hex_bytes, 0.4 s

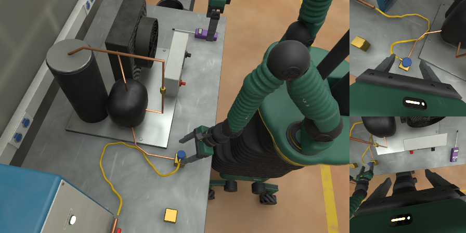R 158 599 698, 0 100 0, 7 0 100, 110. L 88 949 352, -57 82 -4, -7 0 100, 80. Camera 1097, 5 88 48, 100 -5 0

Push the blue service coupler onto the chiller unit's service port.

8018008008008008000009D780855E80080080046A
